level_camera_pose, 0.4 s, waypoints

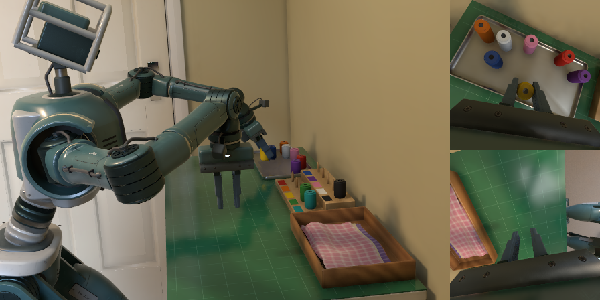R -19 450 1288, 0 100 0, -100 0 -9, 24. L 102 534 1977, 48 87 14, 28 0 -96, 28. Base. Camera 582, -1 25 97, 100 6 0
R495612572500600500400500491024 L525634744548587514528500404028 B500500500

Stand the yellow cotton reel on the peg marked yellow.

L526623743548587514528500404000
